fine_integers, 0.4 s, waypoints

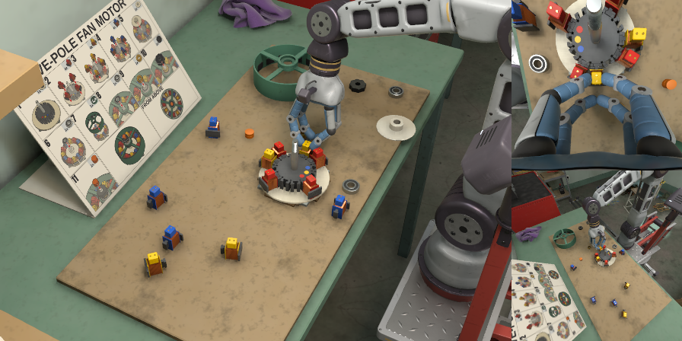R 660 32 68, 0 27 -96, 100 0 1, 11, tips 18 -13 147, 18 14 147, -18 7 144, -18 -7 144. Base. Camera 240 1013 1005, 35 -63 -70, -88 -48 -1
66039,3189,6768,-20743,-20810,-2913,1088,1842,-1311,14670,1842,1377,14681,-1842,669,14388,-1842,-667,14399,0,0,0

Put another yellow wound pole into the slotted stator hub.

66205,3843,10325,-20002,-21706,-2533,1525,1842,-1672,14645,1842,1715,14613,-1842,1197,14417,-1842,-1195,14428,8,-16,-2
